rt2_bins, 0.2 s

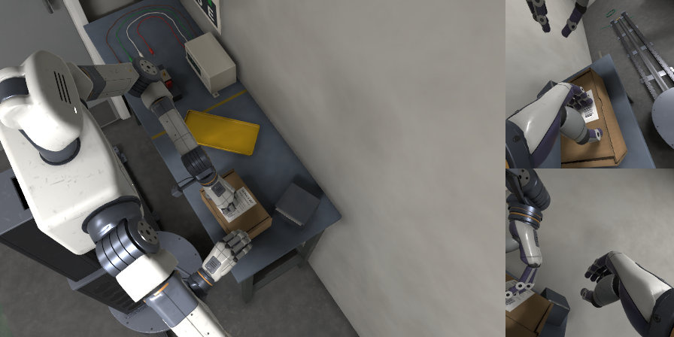R 319 -232 1008, 86 18 -47, 46 14 88, 22, tips 14 29 124, 20 65 125, 4 66 125, -12 66 122, -27 68 110. L 337 -70 901, 1 13 -99, -27 96 12, 55, tips 15 -11 124, 21 -80 125, 4 -82 125, -13 -83 122, -27 -85 109. Base. Camera 149 -541 2230, 24 36 -90, 85 -53 2

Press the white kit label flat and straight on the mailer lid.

0 128 128 128 128 128 128 197 128 128 128 128 128 128 128 128 128 128 128 128 128 128 128 128 128 128 128 128 128 105 128 128 128 128 126 128 127 128 129 128 128 128 128 128 128 128 128 128
